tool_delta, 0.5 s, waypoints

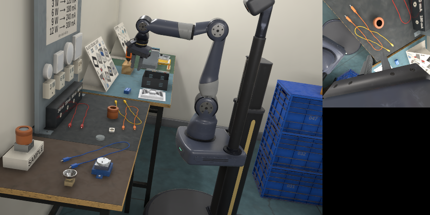R -71 426 1615, -9 98 20, -94 -15 32, 26. Base. Camera 704, 5 36 93, 99 -13 0

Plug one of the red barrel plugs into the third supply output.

R646581609512550471500 B500500500
